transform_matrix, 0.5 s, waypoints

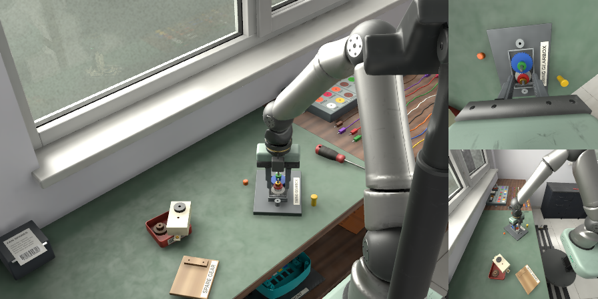R 481 -147 50, 0 0 -100, -73 -68 0, 38. Base. Camera -283 645 1026, 62 -49 -61, -66 -75 -6
matrix: 0.679 -0.734 -0.002 0.481 -0.734 -0.679 0.001 -0.147 -0.002 0.001 -1.000 0.050; gripper: 0.038
base: 0.000 0.000 0.000

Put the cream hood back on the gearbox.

matrix: 0.679 -0.734 -0.001 0.481 -0.734 -0.679 0.001 -0.147 -0.001 0.000 -1.000 0.077
